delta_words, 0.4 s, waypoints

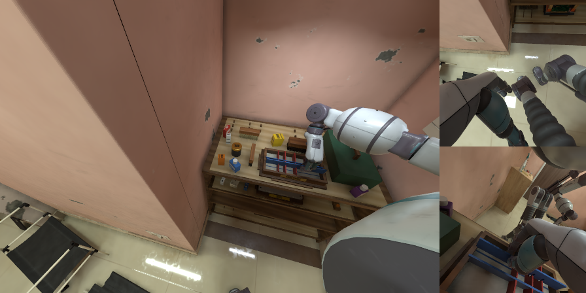R 416 631 433, 0 100 2, -27 2 -96, 0, tips 21 48 152, 33 66 155, 9 67 154. L -126 803 -151, 32 63 -71, 25 -78 -58, 119, tips 21 14 152, 30 -130 154, 6 -130 154. Base. Camera 1477, 0 75 66, 100 0 0

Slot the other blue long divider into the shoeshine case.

R down 2 away 2 tipnear 3t503522492i498488495m499491495 L right 0m500500500 B500500500
